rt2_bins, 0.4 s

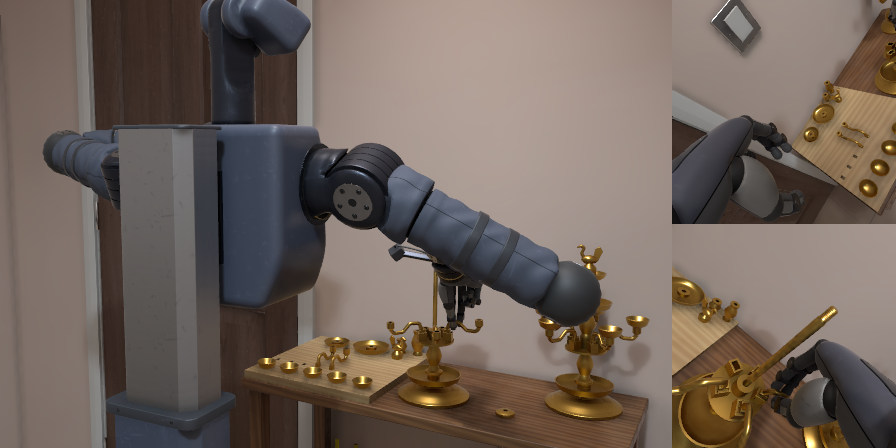R 473 -243 167, 15 -1 -99, 99 4 15, 3, tips 15 38 124, 23 55 125, 7 55 125, -10 43 56, -22 42 51. L 460 220 343, 0 0 -100, -86 50 0, 47, tips 15 -16 124, 24 -78 126, 7 -77 125, -10 -40 66, -22 -39 59. Base. Camera -876 -654 529, 89 45 -12, 45 -89 0

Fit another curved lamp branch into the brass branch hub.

0 125 129 128 128 128 110 255 128 128 128 128 129 129 128 128 128 128 128 128 128 128 128 128 128 128 128 128 128 130 128 128 128 128 128 128 128 128 128 128 128 128 128 128 128 128 128 128
